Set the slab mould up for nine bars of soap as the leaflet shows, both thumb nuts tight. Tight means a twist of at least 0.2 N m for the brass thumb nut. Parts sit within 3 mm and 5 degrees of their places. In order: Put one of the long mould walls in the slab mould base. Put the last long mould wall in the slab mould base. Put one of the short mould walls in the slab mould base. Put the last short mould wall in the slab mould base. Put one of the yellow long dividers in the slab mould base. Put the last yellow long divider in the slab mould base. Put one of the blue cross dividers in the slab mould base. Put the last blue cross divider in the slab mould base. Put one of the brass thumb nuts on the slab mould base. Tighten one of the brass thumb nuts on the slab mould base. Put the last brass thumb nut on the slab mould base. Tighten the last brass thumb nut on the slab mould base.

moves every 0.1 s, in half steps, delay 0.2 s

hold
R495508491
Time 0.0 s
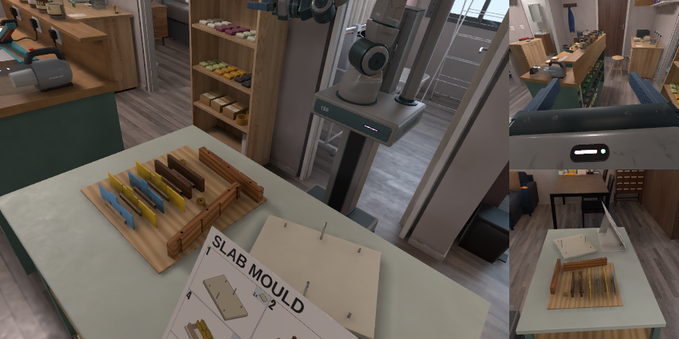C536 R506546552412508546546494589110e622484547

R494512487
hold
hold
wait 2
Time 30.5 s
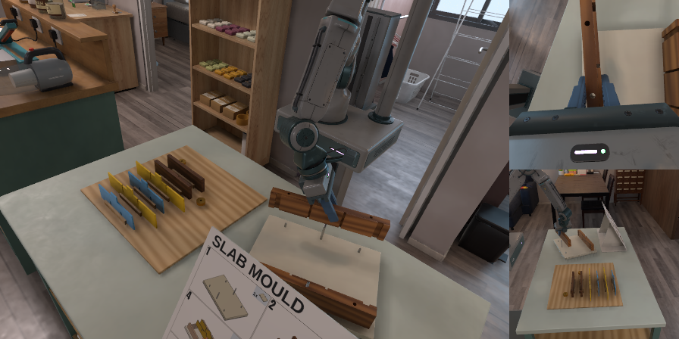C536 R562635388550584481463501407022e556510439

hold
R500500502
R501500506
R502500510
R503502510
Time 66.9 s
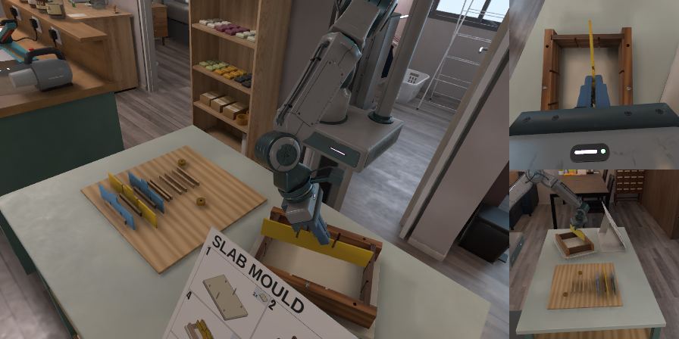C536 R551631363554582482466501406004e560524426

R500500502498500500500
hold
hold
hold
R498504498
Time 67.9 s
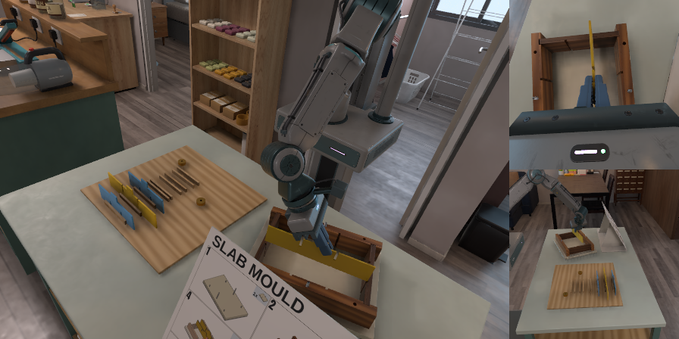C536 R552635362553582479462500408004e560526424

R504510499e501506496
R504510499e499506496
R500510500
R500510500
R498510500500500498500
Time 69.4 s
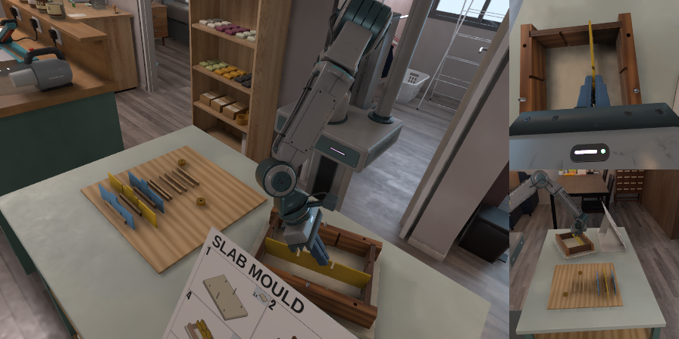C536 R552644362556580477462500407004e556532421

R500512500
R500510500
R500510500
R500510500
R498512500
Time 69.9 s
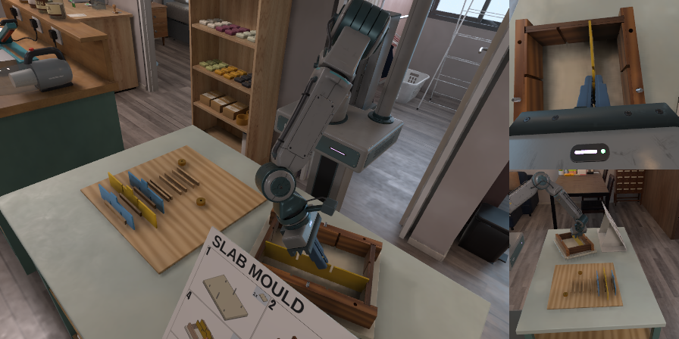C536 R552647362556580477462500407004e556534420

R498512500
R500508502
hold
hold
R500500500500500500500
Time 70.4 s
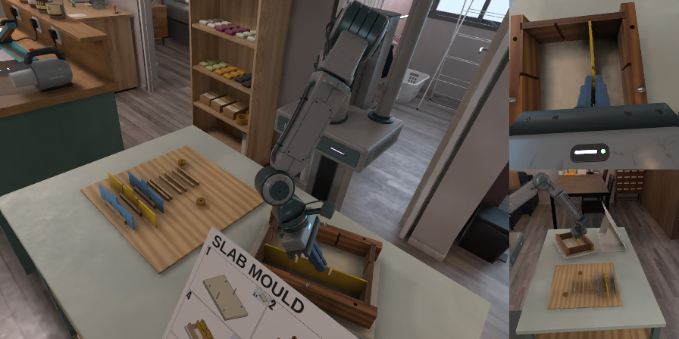C536 R552649362556580477462500407004e555535420

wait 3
R500500500500500500519
R500502500
R500504500502500500500
hold
R500496502
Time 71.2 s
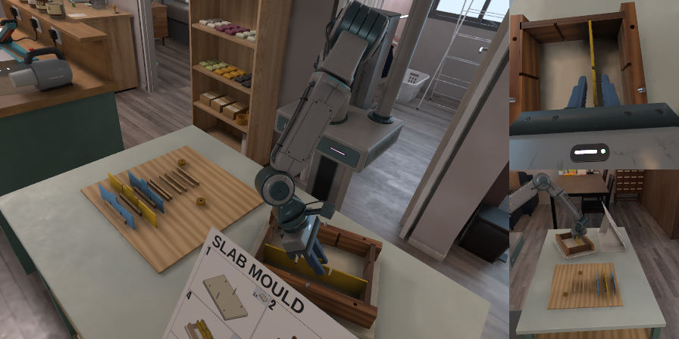C536 R552649362556580478462500407023e555535419

R500472502
R494446503500498502500
R470438517504482514500
R438448534508462529500
R406474547509444547500
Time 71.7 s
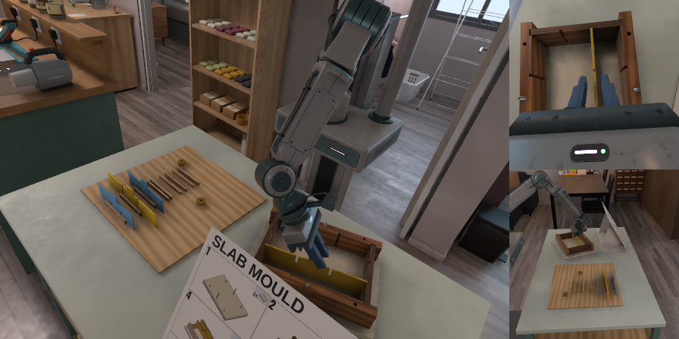C536 R549640363553582481467500406023e557529422

R383498554505430562500e536494499
R371506556498426567500e539488502
R370504552492426564503
R374502552490424542500
R381502553495424519500
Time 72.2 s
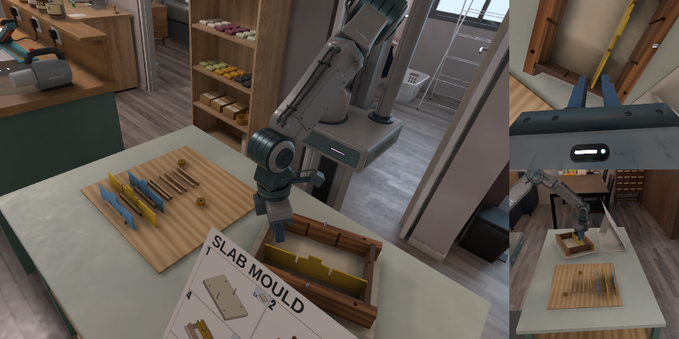C536 R519637377508600501527499404026e564524425

R383502552499424506500
R387500552500424502500
R389500551500426500500
R387502552500426500500
R387502552500426500500e416516531
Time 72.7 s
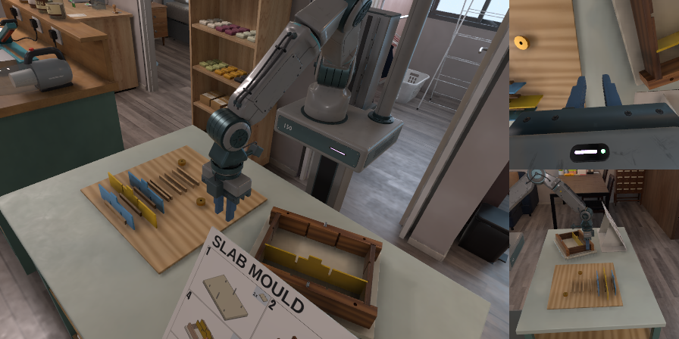C536 R488638391500600500584500445026e542523432

R389502551504426499500
R391502555520426499500
R386502560539426502500
R384500562552426510500
R380498563559426517500
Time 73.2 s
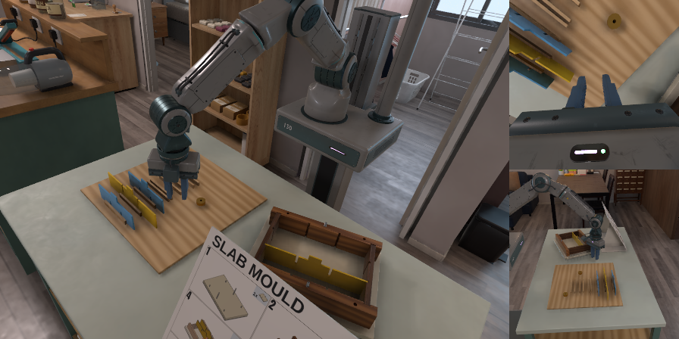C536 R458638405498599515599500512026e521533436

R378494561559428527500
R383496554552432533500
R412508536532448523500
R446520520512466510500e499520492
R473518510503482504500
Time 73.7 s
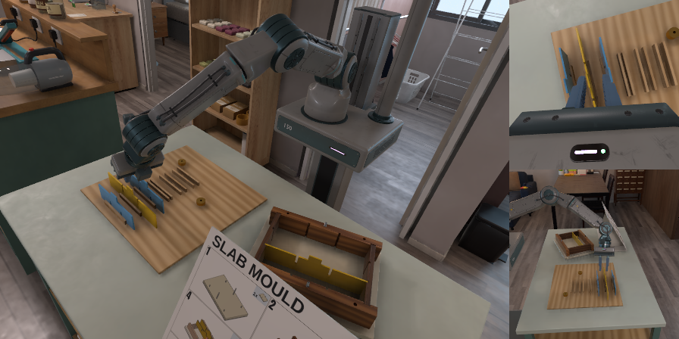C536 R428638420460580545574499568026e518548430

hold
hold
hold
R500524500
R500550498498500500500
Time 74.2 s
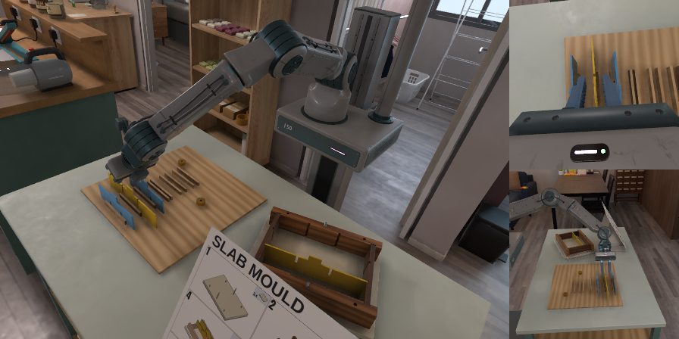C536 R424641421455579542568499573026e518549430

R500558498
R500546498
R502526500
R500510500
hold
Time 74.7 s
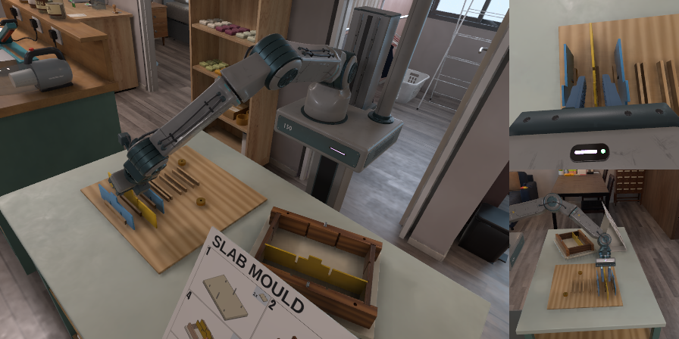C536 R424652421455579542568500573026e516557428

R500500502500500500475
hold
hold
hold
hold
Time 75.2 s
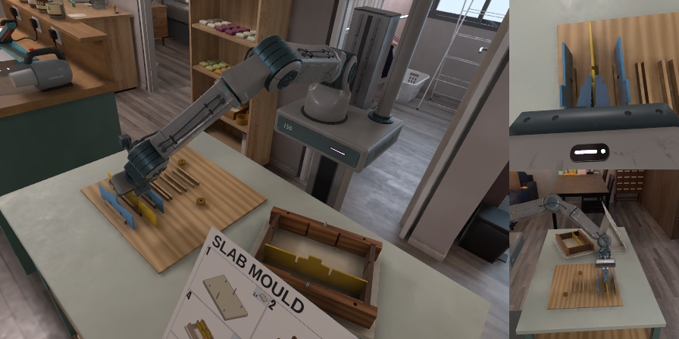C536 R424652421455579542568500573004e516557428

hold
R500472500
R500442500
R500420500
R506414499500504500500
R531422491500520498500
R564440484500538498500
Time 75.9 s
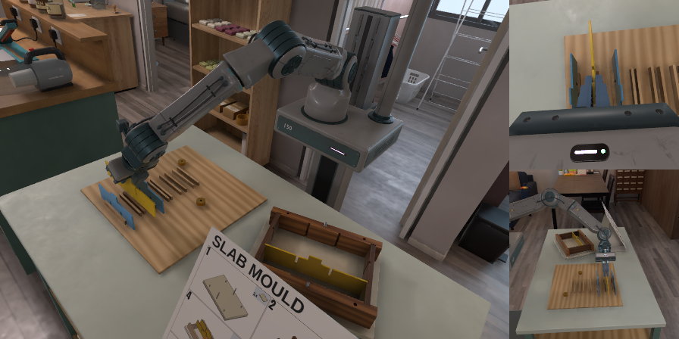C536 R424637421456579542569500573004e519547431

R591468476500554500500
R609488471500564500500e534518469
R616500468500568498500
R620502465500568498500
R620502467500570498500
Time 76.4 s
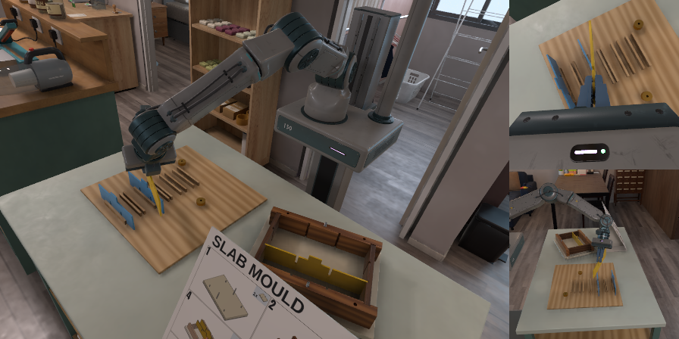C536 R452629413484580558597501526004e527546426

R620500465500570498500
R620500461500570498500
R619500459500570498500
R617500460498570498500
R617500460498570498500e532476495
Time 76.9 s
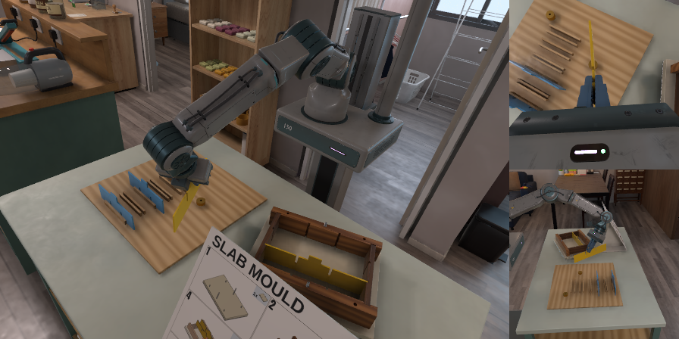C536 R484628403522580555593500463004e532546423

R619500458500570500500
R617500456500570500500
R615500456498570500500
R615500456498570500500
R614498454500570500500e554454508
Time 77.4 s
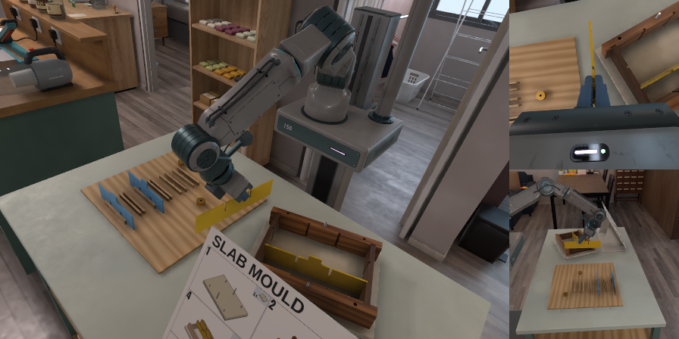C536 R511628393547581534558500418004e542537422

R610498453500568500500e560454511
R608498453498568500500e561450515
R606498455498568500500e562448521
R604500456500568500500e564452525
R597504457500564500500e562460523
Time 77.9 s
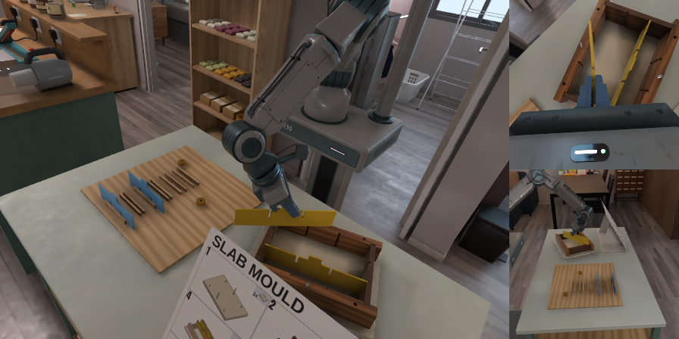C536 R541628381557582498497500400004e558523426

R568518469500546500500
R538532484500526500500
R513526494
hold
hold
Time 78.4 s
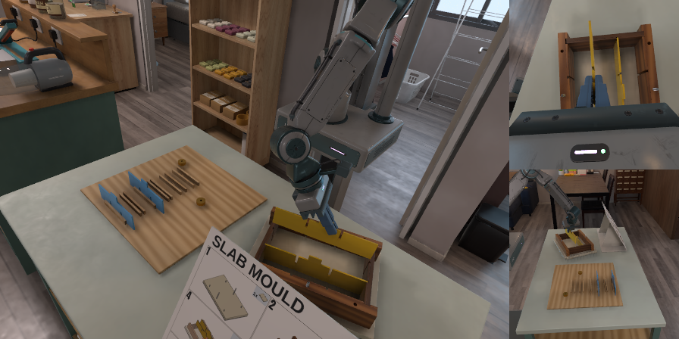C536 R557633374553582478462500408004e568519428

hold
R500500500
R500502502
R500504502
R500508502
R500510502
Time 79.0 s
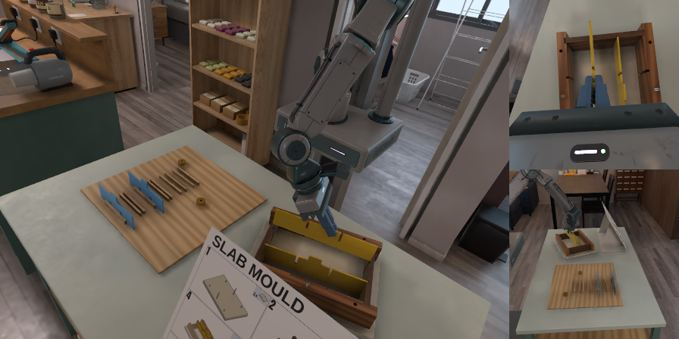C536 R557634375553582479462500407004e567519428

R500512502
R502510500
R504510497
R504510497500500502500
R502510500
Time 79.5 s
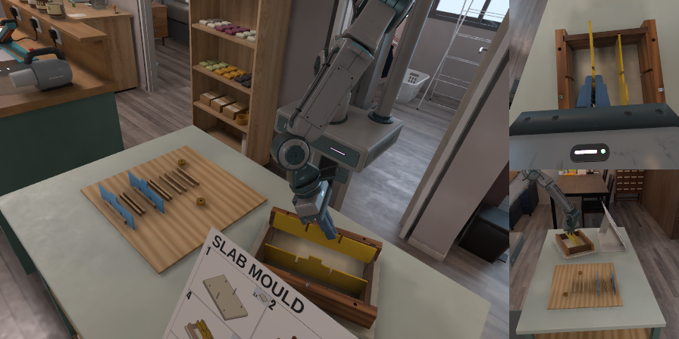C536 R558637375553582479462500407004e567521427

R500510500
R500510500498500498500
R498510500497500494500
R496508503497500492500
R496508503497502494500
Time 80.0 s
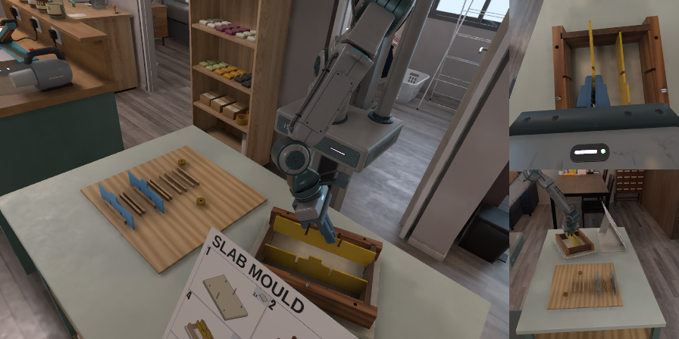C536 R558639375554581478462500407004e566523425

R498510500
R500512500
R500512500500500500500
R498510500
R498510500
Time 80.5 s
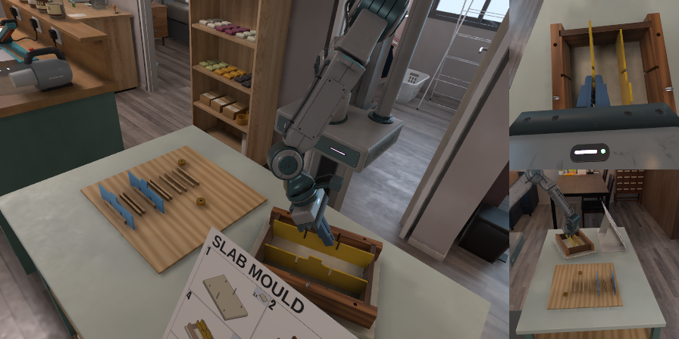C536 R557642375556580477462500408004e564525424

R500510500
R500512500
R500512500
R500510500
R500510500
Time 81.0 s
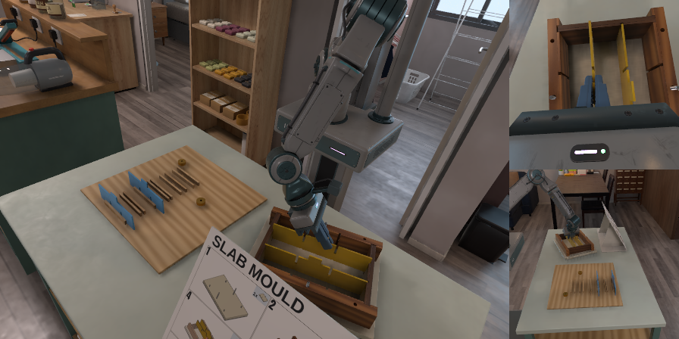C536 R557646375556580477462500408004e563527423

R500510500
R500512500
R498512500e505512491
R498510500e505510493
hold
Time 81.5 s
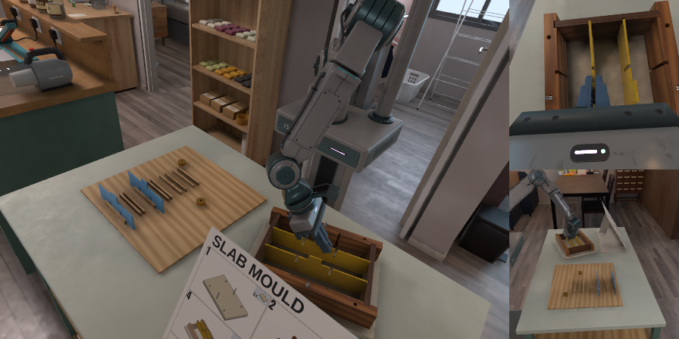C536 R557649375556580477462500408004e563530421

R500500500
hold
hold
hold
hold
hold
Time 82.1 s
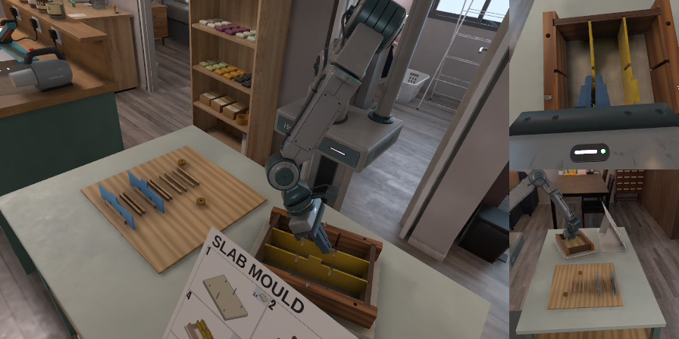C536 R557649375556579477462500408004e563530421

R500500500500500500519
hold
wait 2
R500490500
R500466500
R490446503503494504500
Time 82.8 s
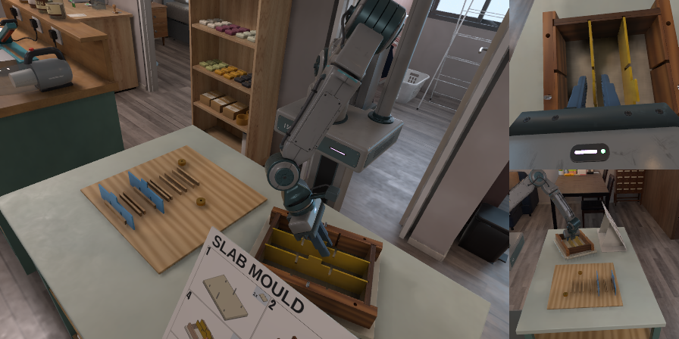C536 R557649375556579477462500408023e563529421

R466442513504480514500
R435454522506462527500
R404480531509446545500e526496500
R382500532507436560500e535508491
R373508532500432565500
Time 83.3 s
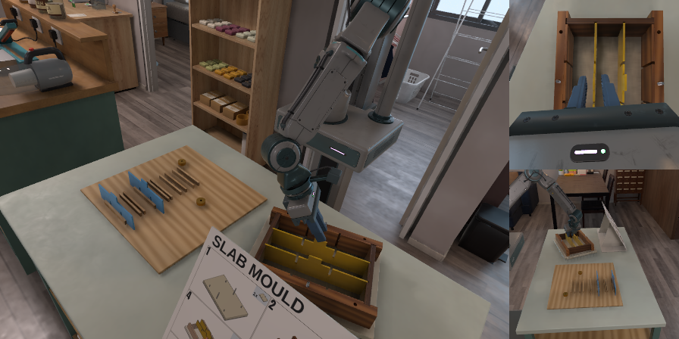C536 R547636378547588490481499402023e567523425

R371506530495432559503
R375502529490432542500
R379502527492432526500
R381502526496432513500
R387502527499432504500e416510509
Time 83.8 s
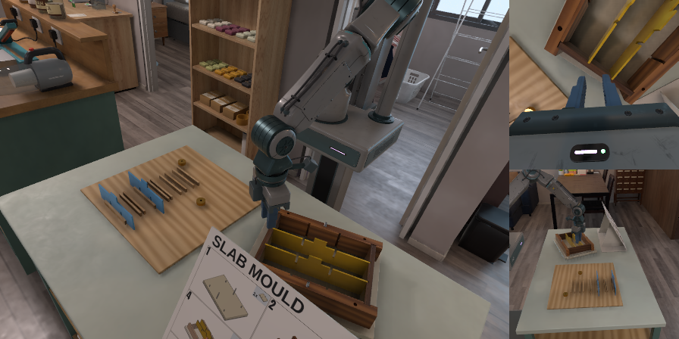C536 R514637386503600501543499410026e564522426

R389502529500432500500e413514511
R389502527500432500500
R387502527500432500500
R387502527500432502500
R389502527500432502500
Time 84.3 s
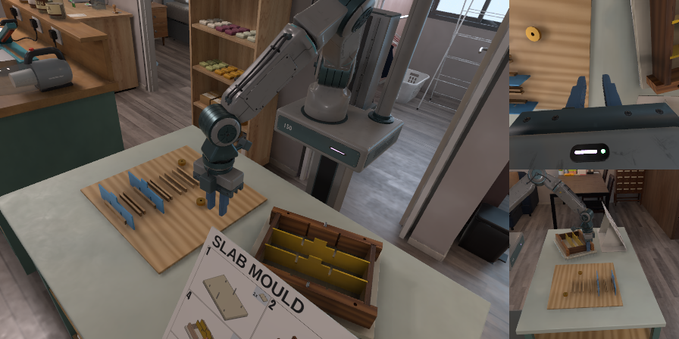C536 R483638393500600500589500454026e540526430

R389500529510432500500
R386500536533432501500
R385502540552432506500e455604472
R382500538557432516500
R382496536554434522500
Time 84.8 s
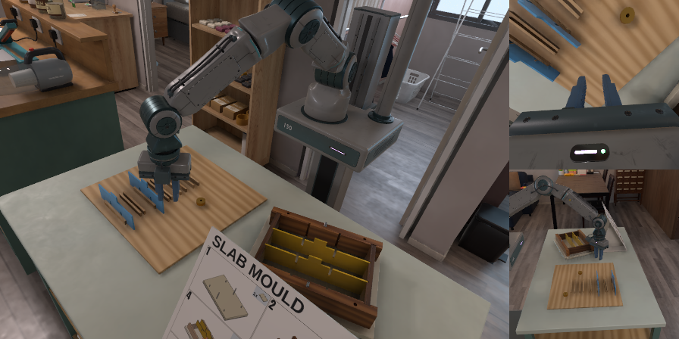C536 R453638401497599516599501516026e520542431

R380494535551436529500
R393500527541442528500
R425514513521458519500
R458520506507474509500
R482514503
